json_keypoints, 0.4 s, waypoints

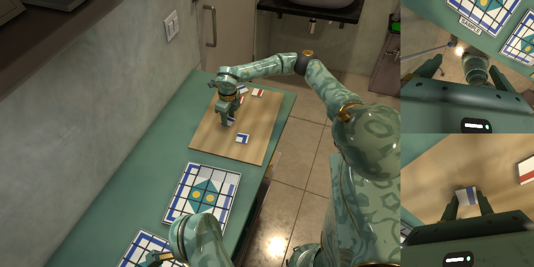R 507 -414 878, 0 0 -100, -41 -91 0, 43. L 477 250 1087, 1 0 -100, 1 -100 0, 110. Base. Camera 391 454 1801, 17 -64 -75, -98 -18 -8
{"right": {"points": [507.8, -414.5, 997.9, 520.3, -385.6, 877.9, 494.7, -443.2, 877.9]}, "left": {"points": [475.3, 250.2, 1207.1, 477.3, 185.0, 1087.3, 475.9, 315.0, 1087.0]}, "base": [0.0, 0.0, 0.000]}

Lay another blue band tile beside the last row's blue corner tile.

{"right": {"points": [511.7, -396.5, 1020.0, 522.9, -369.2, 900.0, 499.8, -423.5, 900.0]}, "left": {"points": [475.4, 250.5, 1207.1, 477.4, 185.2, 1087.2, 476.0, 315.2, 1086.9]}}
